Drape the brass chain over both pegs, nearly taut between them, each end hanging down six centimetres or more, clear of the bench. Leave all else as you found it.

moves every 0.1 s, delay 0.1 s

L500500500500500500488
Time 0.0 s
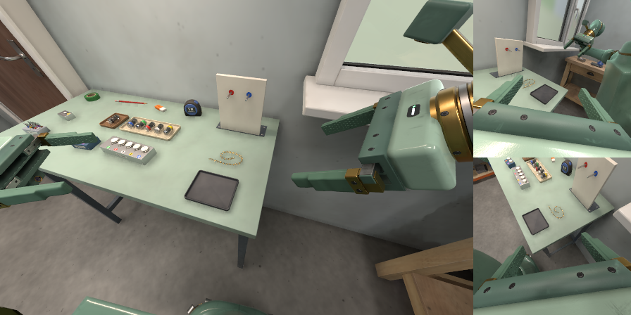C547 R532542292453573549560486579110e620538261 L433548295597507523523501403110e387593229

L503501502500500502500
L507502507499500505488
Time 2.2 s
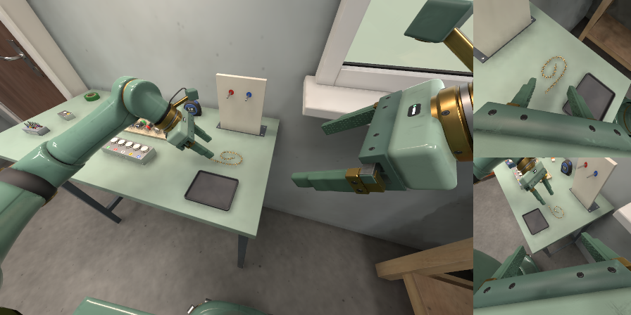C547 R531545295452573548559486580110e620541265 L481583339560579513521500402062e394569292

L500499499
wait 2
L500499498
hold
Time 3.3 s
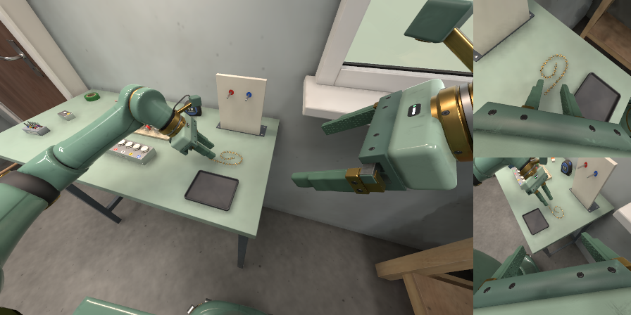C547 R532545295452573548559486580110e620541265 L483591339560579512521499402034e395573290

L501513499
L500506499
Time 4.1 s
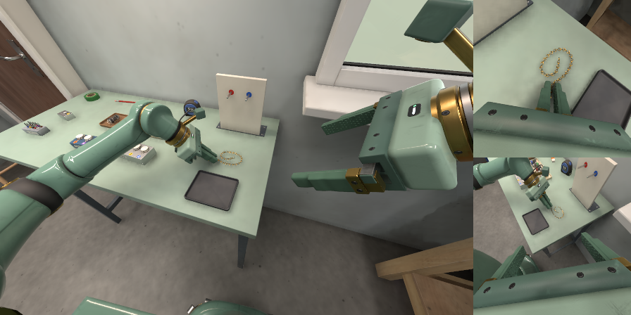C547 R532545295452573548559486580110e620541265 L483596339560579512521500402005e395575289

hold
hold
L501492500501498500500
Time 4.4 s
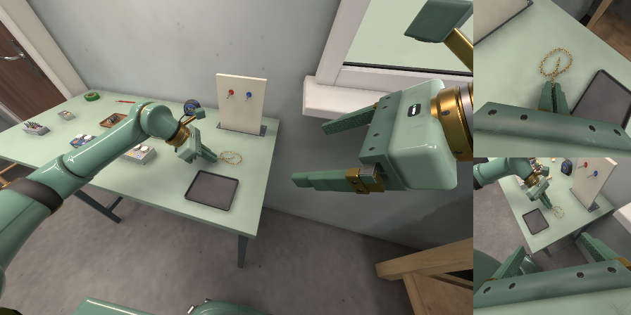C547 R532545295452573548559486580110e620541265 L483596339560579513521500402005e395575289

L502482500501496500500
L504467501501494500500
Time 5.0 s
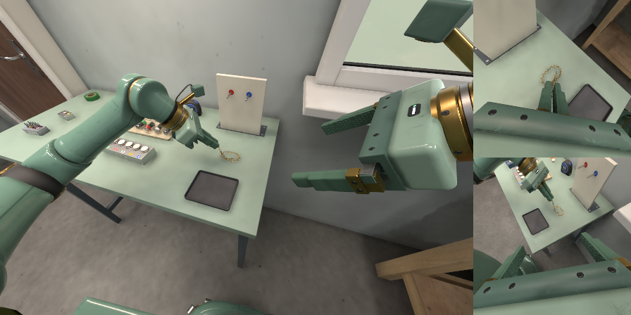C547 R531545295452573548559486580110e620541265 L486578340559578520532500405005e398568295

L517447505501491499500
L519447506501491499500
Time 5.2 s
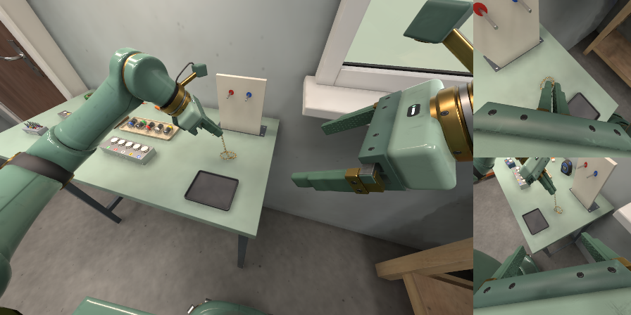C547 R532545295452573548559486580110e620541265 L489567340558578525539501408005e402563300

L520449507501491499500
L521450508501491498500
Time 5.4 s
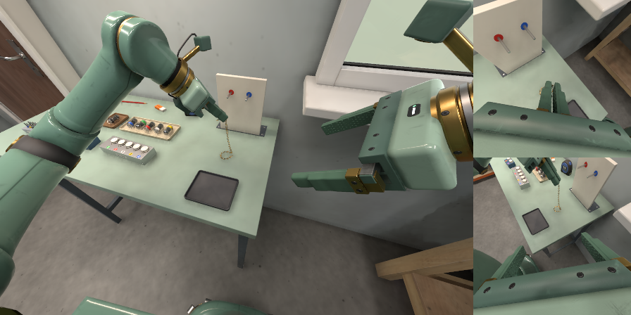C547 R532545295452573548559486580110e620541265 L495553342556577530546501411005e410552307

L522450511502491498500
L524452515502491499500
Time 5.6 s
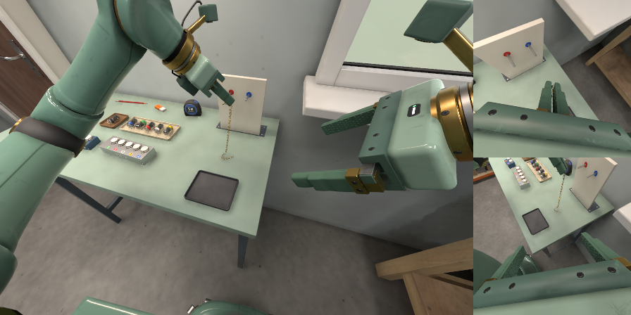C547 R531545295452573548559486580110e620541265 L498545343555577533551500414005e413549309

L525456518501491499500
L525464522501491499500
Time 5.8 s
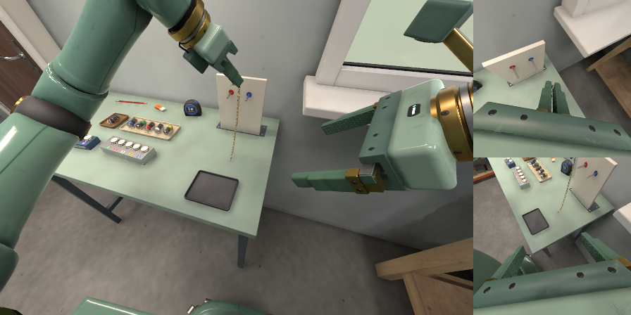C547 R531545295452573548559486580110e620541265 L503535346554576537556501417005e420540312

L523472527502491499500
L519482529502491499500
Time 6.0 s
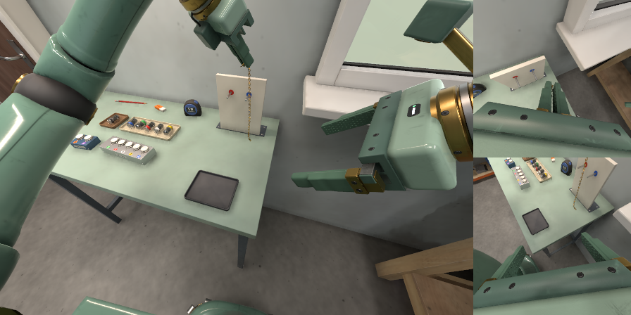C547 R531545295452573548559486580110e620541265 L508527351551576540562500421005e427532313

L514490528502491498500e520486500
L510496525502491498500e513489499
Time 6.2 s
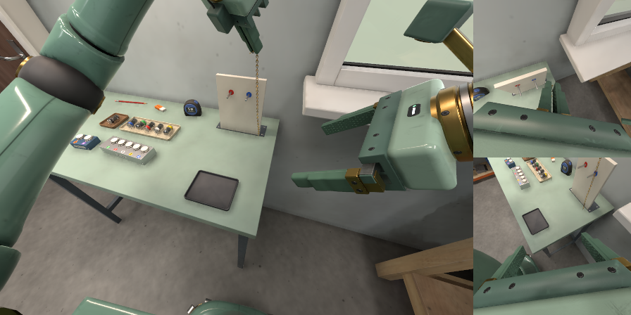C547 R532545295452573548559486580110e620541265 L514522358548575545568500427005e435526314

L506499520502491499500e509491499
L503501514501493499500e504495499
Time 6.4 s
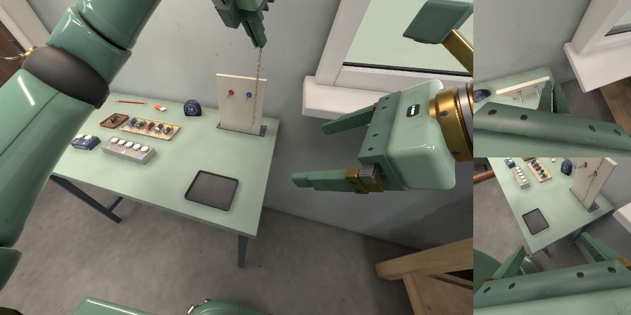C547 R531545295452573548559486580110e620541265 L516521363546574549573500431005e438524313

L502501509501495499500e504498500
hold
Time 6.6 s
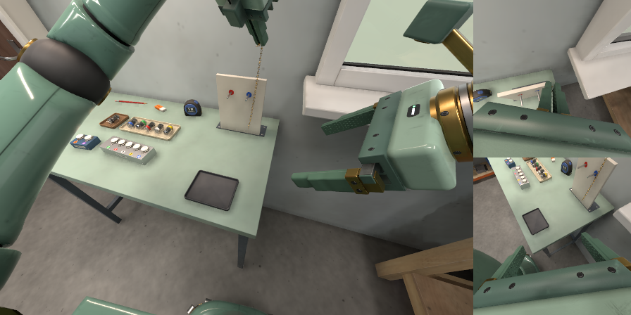C547 R532545295452573548559486580110e620541265 L516521366544574551576500435005e439523313

L500500500
hold
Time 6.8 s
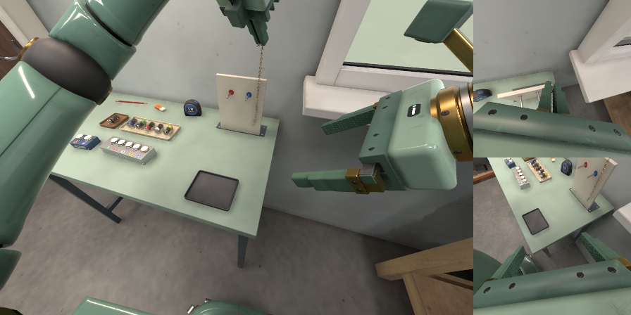C547 R532545295452573548559486580110e620541265 L516521367544573552577500436005e439523313

hold
hold
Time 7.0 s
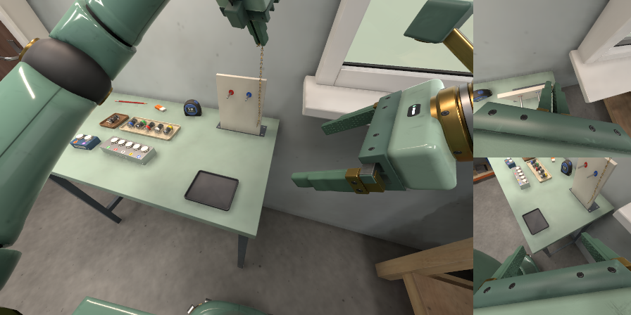C547 R532545295452573548559486580110e620541265 L516522367544573552577500436005e439524313

hold
hold
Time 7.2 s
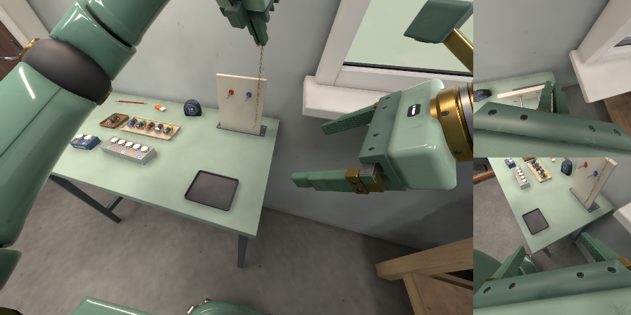C547 R532545295452573548559486580110e620541265 L516522367544573552577500436005e439524313

hold
hold
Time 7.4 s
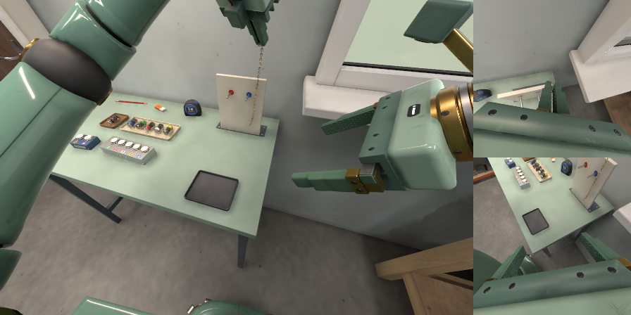C547 R532545295452573548559486580110e620541265 L516522367544573552577500436005e439524313

hold
hold
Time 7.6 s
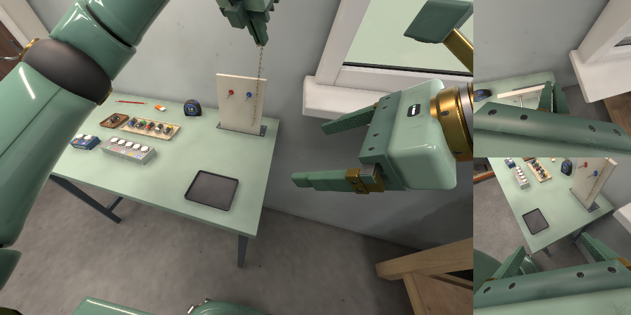C547 R532545295452573548559486580110e620541265 L516522367544573552577500436005e439524313

hold
hold
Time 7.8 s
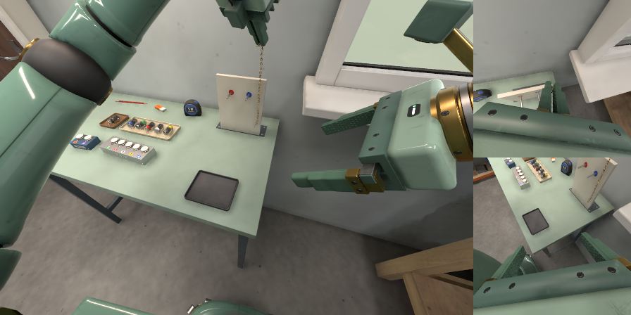C547 R532545295452573548559486580110e620541265 L516522367544573552577500436005e439524313

hold
hold
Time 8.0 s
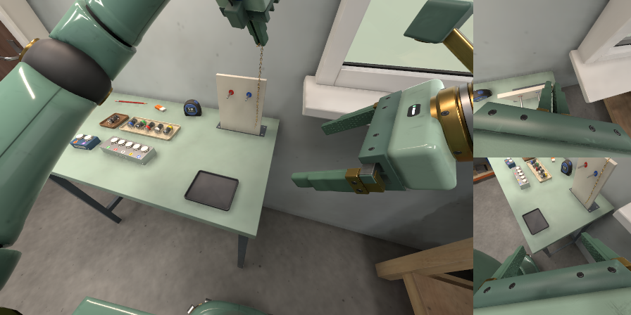C547 R532545295452573548559486580110e620541265 L516522367544573552577500436005e439524313

hold
hold
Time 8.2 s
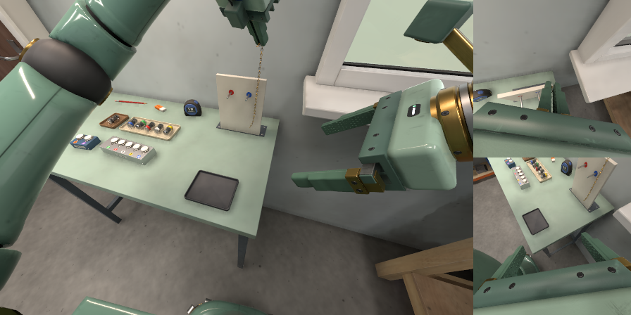C547 R532545295452573548559486580110e620541265 L516522367544573552577500436005e439524313

hold
hold
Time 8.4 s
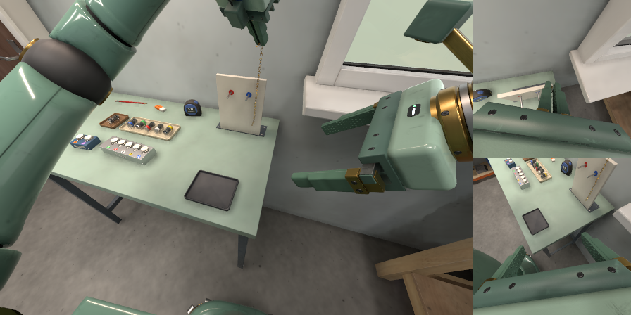C547 R532545295452573548559486580110e620541265 L516522367544573552577500436005e439524313

hold
hold
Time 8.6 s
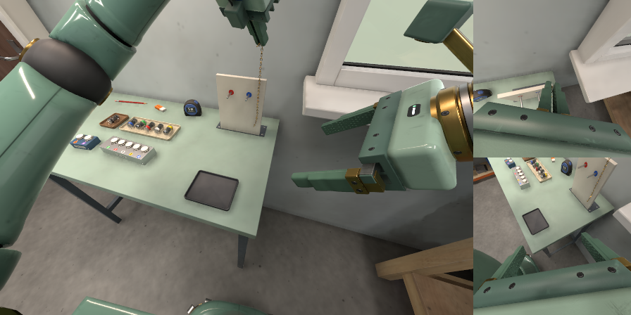C547 R532545295452573548559486580110e620541265 L516522367544573552577500436005e439524313

hold
hold
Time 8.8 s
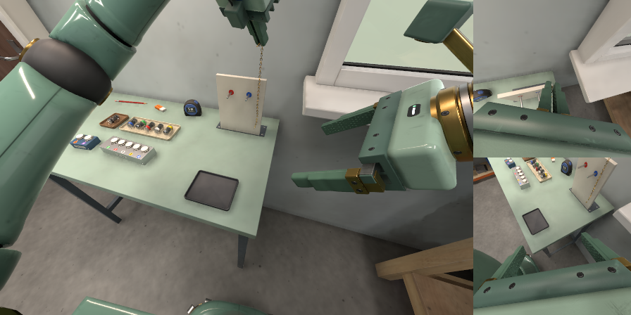C547 R532545295452573548559486580110e620541265 L516522367544573552577500436005e439524313

hold
hold
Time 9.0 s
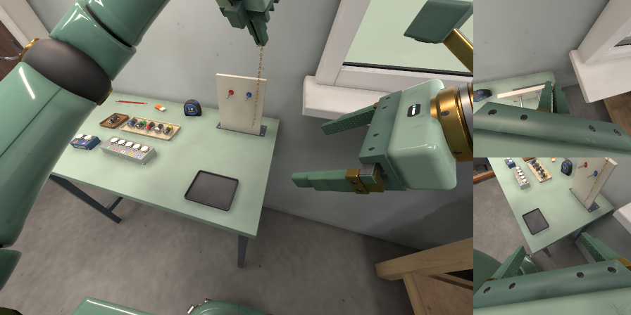C547 R532545295452573548559486580110e620541265 L516522367544573552577500436005e439524313

hold
hold
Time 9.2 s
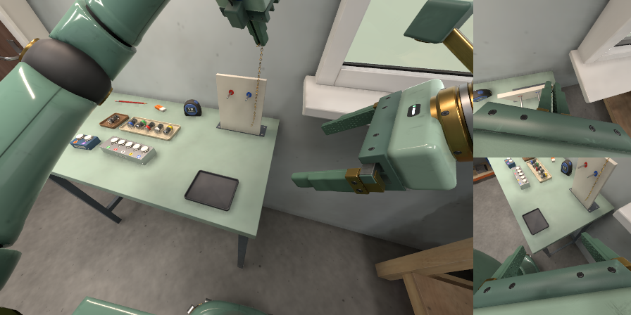C547 R532545295452573548559486580110e620541265 L516522367544573552577500436005e439524313

hold
hold
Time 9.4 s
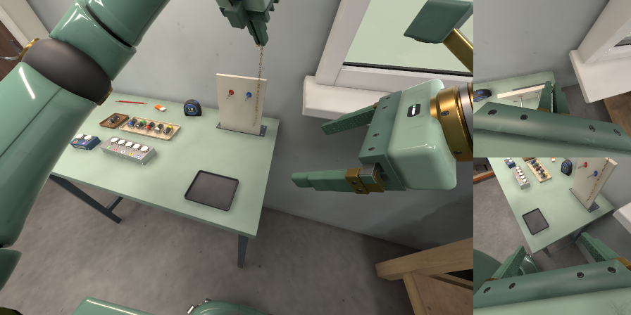C547 R532545295452573548559486580110e620541265 L516522367544573552577500436005e439524313

hold
hold
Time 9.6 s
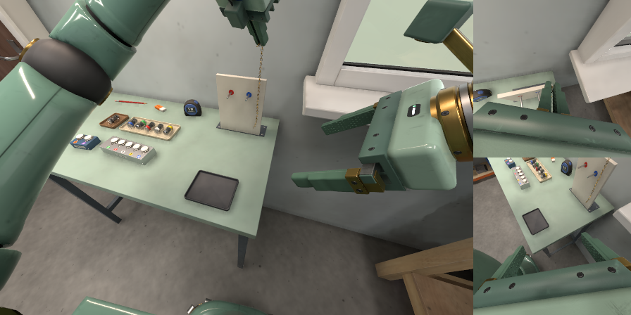C547 R532545295452573548559486580110e620541265 L516522367544573552577500436005e439524313

hold
hold
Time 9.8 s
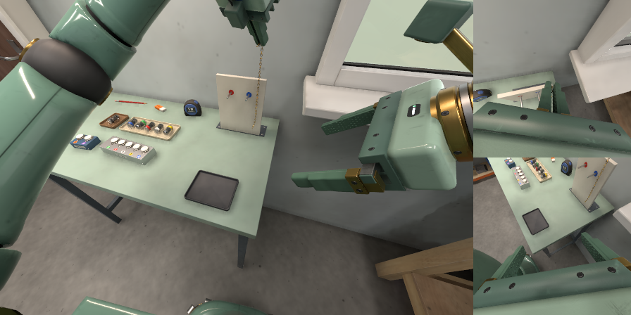C547 R532545295452573548559486580110e620541265 L516522367544573552577500436005e439524313

hold
hold
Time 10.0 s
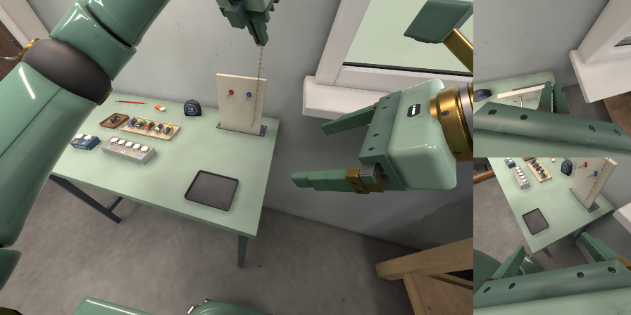C547 R532545295452573548559486580110e620541265 L516522367544573552577500436005e439524313

hold
hold
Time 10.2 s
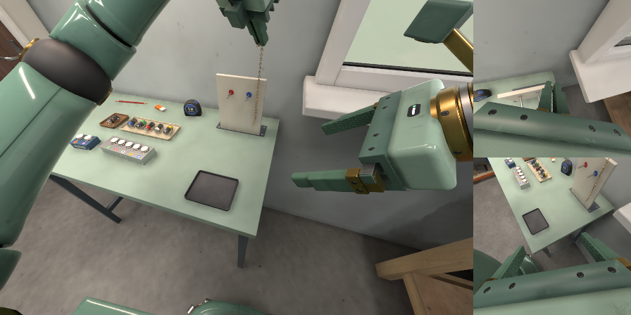C547 R532545295452573548559486580110e620541265 L516522367544573552577500436005e439524313

hold
hold
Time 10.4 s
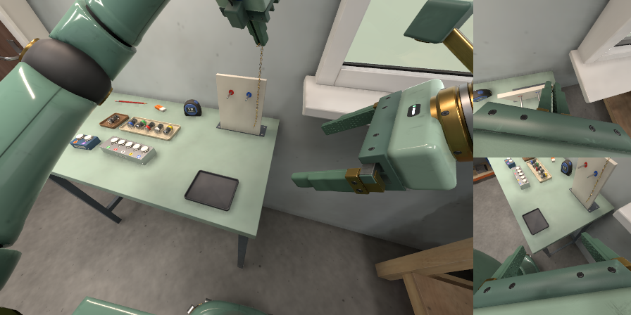C547 R532545295452573548559486580110e620541265 L516522367544573552577500436005e439524313

hold
hold
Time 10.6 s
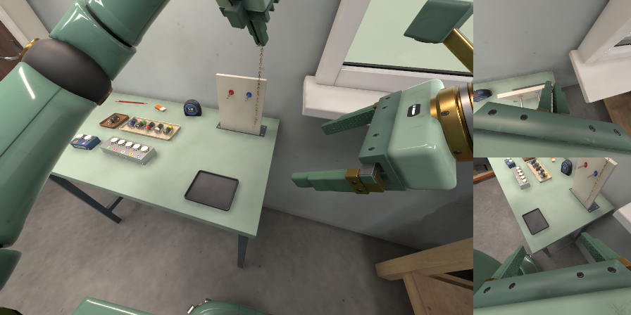C547 R532545295452573548559486580110e620541265 L516522367544573552577500436005e439524313

hold
hold
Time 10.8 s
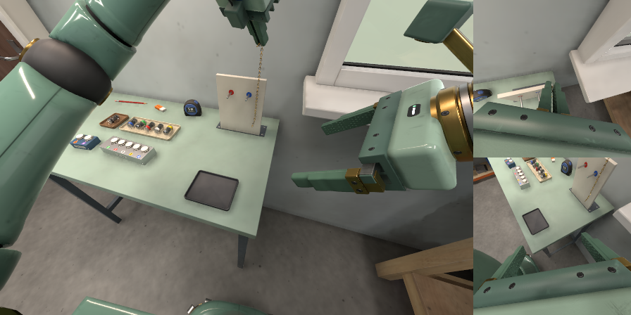C547 R532545295452573548559486580110e620541265 L516522367544573552577500436005e439524313

L497499500500499500500
L494499501
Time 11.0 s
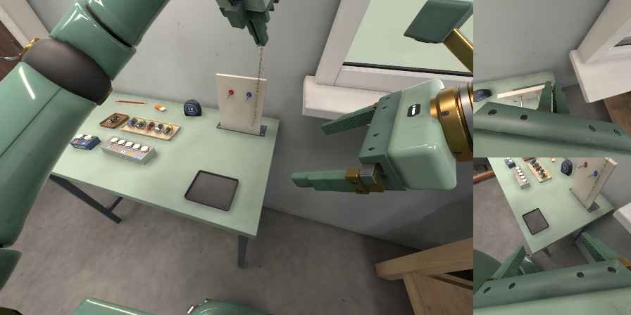C547 R532545295452573548559486580110e620541265 L516522367544573552577500436005e438524313

L490499503
L485499504
